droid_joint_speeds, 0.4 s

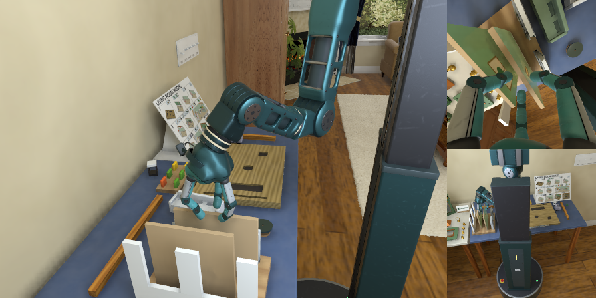R joints -65 4 115 -17 -83 -157, 263 319 215, 0 -1 -100, -78 -62 1, 37, tips 0 -27 152, 23 13 153, -23 13 153. Torso joints 835. Base. Camera 13 805 631, 37 -82 -44, -92 -39 -5

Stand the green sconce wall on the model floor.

[0.00, -0.06, -0.18, -0.01, 0.22, 0.07, 0.75, 0.000, 0.000, 0.000, 0.000, 0.000, 0.000, 0.000, 0.000, 0.000, 0.000, 0.000, 0.000, 0.000]
